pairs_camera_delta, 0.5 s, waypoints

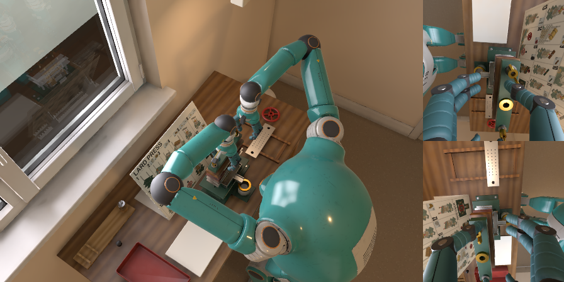R 137 -38 1479, 1 56 83, 84 44 -31, 40, tips 0 -27 145, 12 30 146, -12 30 146. L 48 78 1405, 2 55 84, -85 -44 30, 40, tips 0 27 145, 12 -30 147, -12 -30 147. Base. Camera 1511, -1 -55 -84

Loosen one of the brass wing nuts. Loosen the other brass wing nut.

R: position x=-32 y=-6 z=-20 rotation rx=+0.2 ry=+0.3 rz=+0.1 grip=-4 thumb thumb_x=+0 thumb_y=-2 thumb_z=+0 index index_x=+0 index_y=-5 index_z=+0 middle middle_x=+0 middle_y=-5 middle_z=+0 | L: position x=-32 y=-5 z=-21 rotation rx=+0.1 ry=+0.2 rz=+0.1 grip=-9 thumb thumb_x=+0 thumb_y=-3 thumb_z=+1 index index_x=+0 index_y=+5 index_z=+0 middle middle_x=+0 middle_y=+5 middle_z=+0 | base forward=+0 left=+0 turn_left=+0.0
